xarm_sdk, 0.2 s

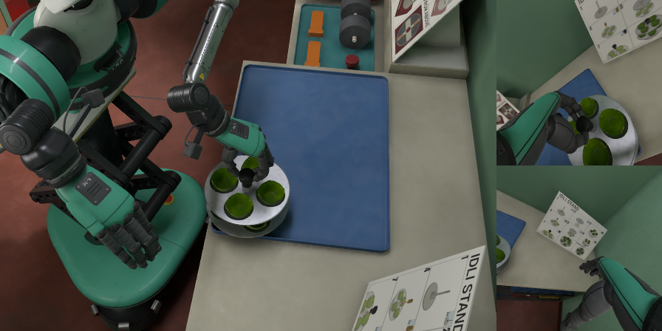R 447 -395 318, 0 0 -100, 99 -10 0, 96, tips 15 -12 123, 21 106 124, 4 106 125, -13 107 122, -28 104 102. L 506 -93 138, 0 0 -100, -93 -38 0, 25, tips 15 -26 124, 24 -67 125, 6 -66 124, -10 -40 63, -21 -39 56. Base. Camera 827 -714 1073, -28 54 -79, 90 44 -1
right.set_servo_cartesian([447.0, -395.3, 318.3, -179.8, -0.1, 84.2])
right.set_gripper_position(850)
right.move_thumb(15.0, -12.0, 123.1)
right.move_index(21.1, 105.7, 124.2)
right.move_middle(4.0, 106.3, 125.3)
right.move_ring(-12.5, 106.7, 121.6)
right.move_little(-28.1, 104.4, 102.2)
left.set_servo_cartesian([506.4, -93.4, 138.0, 179.7, -0.2, -68.0])
left.set_gripper_position(225)
left.move_thumb(14.6, -26.1, 123.9)
left.move_index(23.7, -67.4, 125.0)
left.move_middle(5.5, -65.8, 123.8)
left.move_ring(-10.0, -40.4, 62.5)
left.move_little(-21.2, -39.4, 56.2)
base.move(0.0, 0.0, 0.0)

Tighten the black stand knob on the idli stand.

right.set_servo_cartesian([447.2, -394.5, 318.7, -179.8, 0.0, 84.2])
left.set_servo_cartesian([507.3, -92.7, 137.6, 179.7, -0.2, -90.0])
left.set_gripper_position(93)
left.move_thumb(16.6, -41.1, 119.9)
left.move_index(22.7, -58.4, 123.0)
left.move_middle(5.5, -60.8, 122.8)
left.move_ring(-10.1, -40.4, 60.2)
left.move_little(-20.2, -40.4, 54.2)
